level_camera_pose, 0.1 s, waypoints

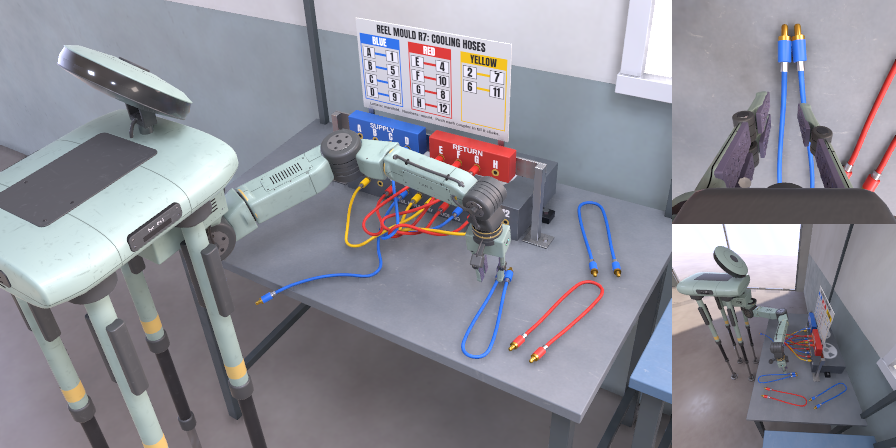R 231 1134 1277, 10 98 18, 88 0 -47, 30. Base. Camera 1210, -7 60 80, 99 11 0
R558783569510598518588500453030 B500500500

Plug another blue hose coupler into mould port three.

R556793569510598518588500453027
